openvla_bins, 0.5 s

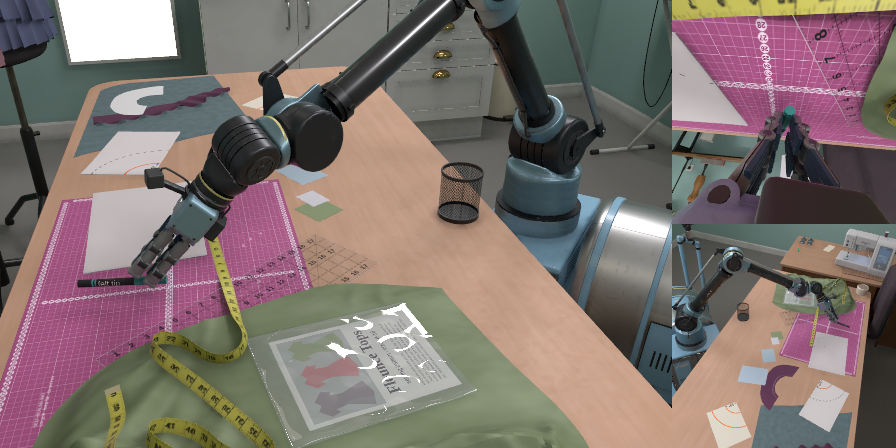R -294 69 986, -65 70 31, 5 45 -89, 12. Camera 614, 0 -87 -50

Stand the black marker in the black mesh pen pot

177 71 126 71 164 133 0
